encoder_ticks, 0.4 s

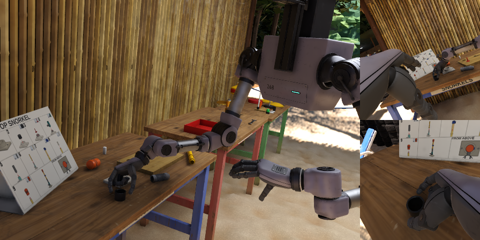R joints 14 -1 74 6 -40 49, 618 -224 32, 34 55 -77, 80 -60 -8, 37, tips 15 11 125, 24 82 126, 5 43 74, -11 40 66, -27 38 60. L joints -13 32 101 -72 57 108, 389 182 202, 17 -64 -75, -52 59 -62, 96, tips 15 12 123, 26 -105 124, 5 -106 125, -16 -106 122, -40 -102 103. Torso joints 489. Base. Camera 1113 832 587, -55 -80 -22, -83 54 11
2208,2037,2895,2114,1594,2605,37,15,11,125,24,82,126,5,43,74,-11,40,66,-27,38,60,1904,2415,3201,1231,2694,3281,96,15,12,123,26,-105,124,5,-106,125,-16,-106,122,-40,-102,103,489,0,0,2048

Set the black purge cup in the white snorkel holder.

2208,2037,2896,2114,1594,2605,27,15,17,125,23,73,126,5,43,75,-11,40,66,-27,37,60,1904,2415,3201,1231,2694,3281,96,15,12,123,26,-105,124,5,-106,125,-16,-106,122,-40,-102,103,489,0,0,2048
